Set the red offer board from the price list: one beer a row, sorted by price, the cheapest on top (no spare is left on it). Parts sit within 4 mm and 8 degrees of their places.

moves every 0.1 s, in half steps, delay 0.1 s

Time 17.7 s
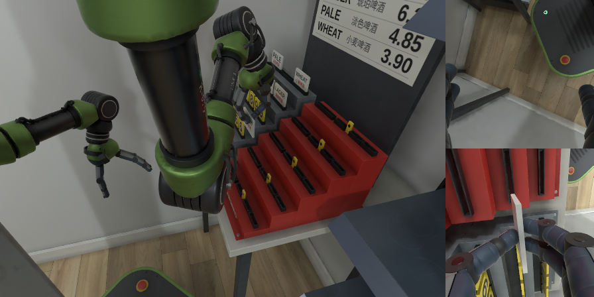C538 R521598404491600498404491473000t500492643i512509645m488509645e493577324 L432644395544589487418535454126t500575645i512426647m488426647e379571337

R445578415499500501500
R455574430
R471566455
R485554475
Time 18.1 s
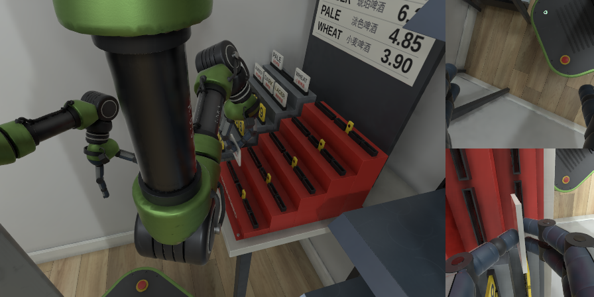C538 R514609392491600497404490473000t500492643i512509645m488509645e490579310 L432644395544589487418535454126t500575645i512426647m488426647e379571337

R494536492
hold
hold
hold
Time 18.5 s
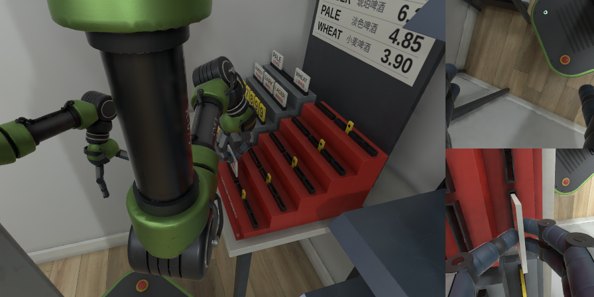C538 R512615390490600497404490473000t500492643i512509645m488509645e489579304 L432644395544589487418535454126t500575645i512426647m488426647e379571337

hold
R501502499500500503500
R503506500499500507500
R504510498496500510500
R503512500
R501514499
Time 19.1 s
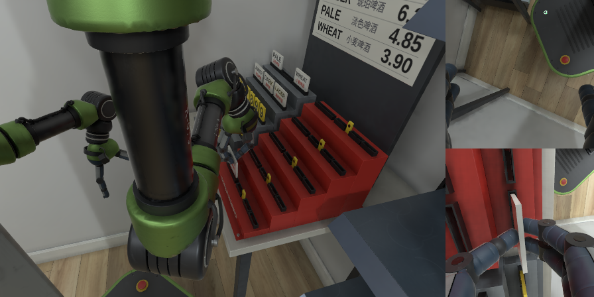C538 R513616390487599496404487474000t500492643i512509645m488509645e489579305 L432644395544589487418535454126t500575645i512426647m488426647e379571337

R499514499
R499514499
R499514499
R501512499t500510496i500490496m500490496
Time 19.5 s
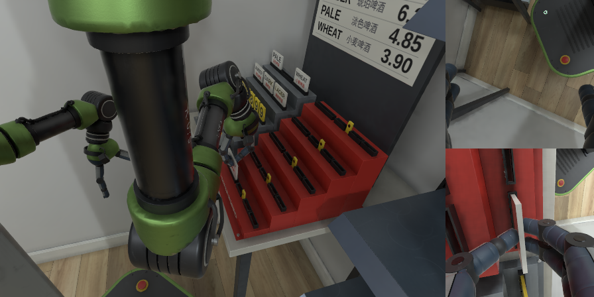C538 R513619391486599495405485474000t500492643i512509645m488509645e489579305 L432644395544589487418535454126t500575645i512426647m488426647e379571337

hold
hold
R499500499
hold
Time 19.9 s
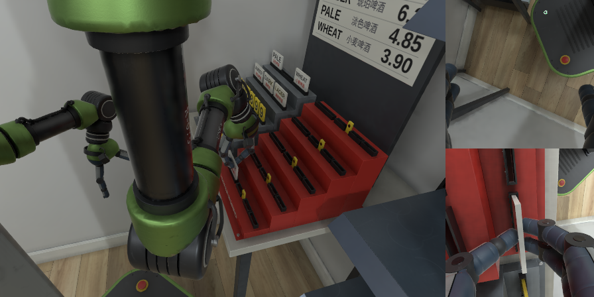C538 R513620391486599495405485474000t500491644i512508645m488508645e489579305 L432644395544589487418535454126t500575645i512426647m488426647e379571337

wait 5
Rt500506498i500495498m500495498
Rt500501500i500499500m500499500
Rt500498500i500502500m500502500
Rt500498500i500502500m500502500
R500502500
Rt500499500i500501500m500501500
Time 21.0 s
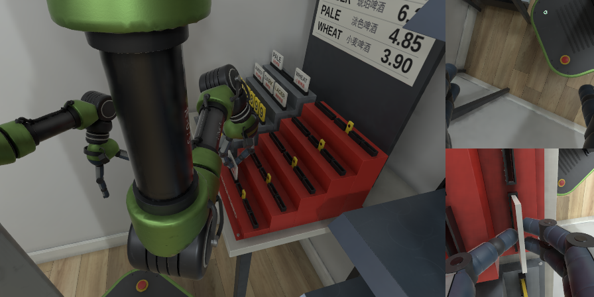C538 R513620391486599495405485474004t500489644i512510646m488510646e489579305 L432644395544589487418535454126t500575645i512426647m488426647e379571337

R500490500t500497500i500503500m500503500
R500472500
R500446508t500497500i500504500m500504500
R501426525501500499500t500497501m500503501
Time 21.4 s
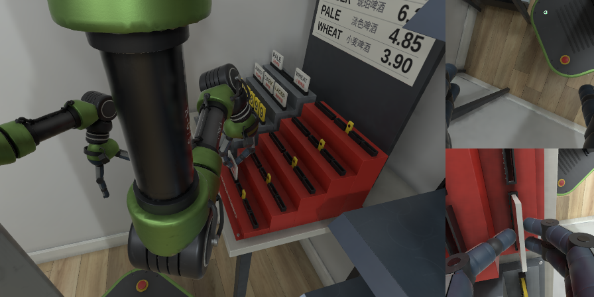C538 R513618391486599495405485474009t500486644i512513646m488513646e490579306 L432644395544589487418535454126t500575645i512426647m488426647e379571337

R504420552i500502501
R508428580501500496500t500498501
R511444604m500501500
R511458616501500496500i500501500
